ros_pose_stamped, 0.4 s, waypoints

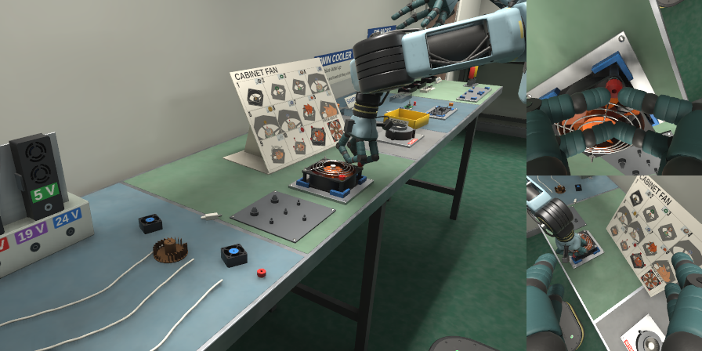R 433 -147 387, 50 63 -60, 82 -57 9, 112, tips 19 -66 131, 19 66 131, -19 66 131, -19 -66 131. L 446 129 53, 6 12 -99, -85 52 1, 5, tips 19 11 109, 19 -11 109, -19 -5 108, -19 6 108. Base. Camera 25 1089 462, 55 -74 -39, -80 -60 0
right_pose: {position: {x: 0.4331, y: -0.1471, z: 0.3868}, orientation: {x: -0.782, y: -0.433, z: -0.413, w: 0.173}}
right_gripper: {position: 0.1117}
right_thumb: {thumb_x: 0.0186, thumb_y: -0.0659, thumb_z: 0.1312}
right_index: {index_x: 0.0186, index_y: 0.0657, index_z: 0.1312}
right_middle: {middle_x: -0.0186, middle_y: 0.0657, middle_z: 0.1312}
right_ring: {ring_x: -0.0186, ring_y: -0.0657, ring_z: 0.1312}
left_pose: {position: {x: 0.4461, y: 0.1287, z: 0.0533}, orientation: {x: -0.488, y: 0.870, z: 0.035, w: 0.057}}
left_gripper: {position: 0.0053}
left_thumb: {thumb_x: 0.0186, thumb_y: 0.0106, thumb_z: 0.1089}
left_index: {index_x: 0.0186, index_y: -0.0109, index_z: 0.1087}
left_middle: {middle_x: -0.0186, middle_y: -0.0055, middle_z: 0.1076}
left_ring: {ring_x: -0.0186, ring_y: 0.0055, ring_z: 0.1076}
base: {forward: 0.0000, left: 0.0000, turn_left: 0.000}

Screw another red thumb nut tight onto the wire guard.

right_pose: {position: {x: 0.4325, y: -0.1464, z: 0.3871}, orientation: {x: -0.782, y: -0.433, z: -0.413, w: 0.173}}
left_pose: {position: {x: 0.4455, y: 0.1297, z: 0.0528}, orientation: {x: -0.495, y: 0.866, z: 0.032, w: 0.061}}
left_gripper: {position: 0.0106}
left_thumb: {thumb_x: 0.0186, thumb_y: 0.0137, thumb_z: 0.1088}
left_index: {index_x: 0.0186, index_y: -0.0149, index_z: 0.1087}
left_middle: {middle_x: -0.0186, middle_y: -0.0087, middle_z: 0.1079}
left_ring: {ring_x: -0.0186, ring_y: 0.0088, ring_z: 0.1079}
base: {forward: 0.0001, left: 0.0004, turn_left: 0.000}
